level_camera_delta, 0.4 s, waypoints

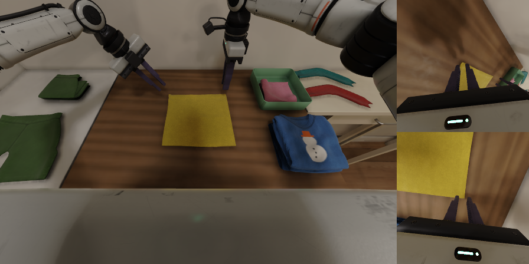R 111 358 454, 0 100 -4, 0 4 100, 25. L -156 357 444, 44 89 13, 65 -42 63, 17. Base. Head 0 58. Camera 423, 0 85 53, 100 0 0

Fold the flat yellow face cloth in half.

R500500500 L511494503489474513503
